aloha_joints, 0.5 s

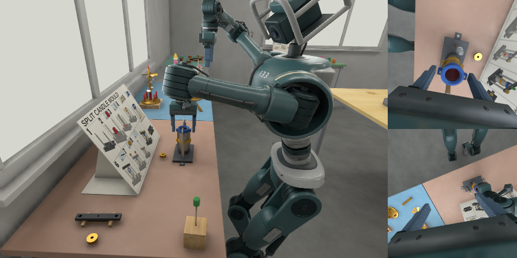R joints 131 46 -89 111 -51 108 -109, 330 -179 392, -1 0 -100, 0 100 0, 110. L joints 101 7 -105 93 101 -76 1, 411 -35 127, -1 1 -100, 99 14 -1, 76. Torso joints 425. Base. Camera 216 826 558, 15 -89 -44, -98 -18 2
[1.766, 0.129, -1.840, 1.620, 1.764, -1.334, 0.010, 0.69, 2.280, 0.811, -1.549, 1.936, -0.896, 1.877, -1.904, 1.00, 0.425, 0.000, 0.000, 0.000]

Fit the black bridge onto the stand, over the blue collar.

[1.793, 0.143, -1.811, 1.627, 1.789, -1.366, 0.003, 0.69, 2.279, 0.811, -1.549, 1.938, -0.897, 1.876, -1.903, 1.00, 0.426, 0.000, 0.000, 0.000]
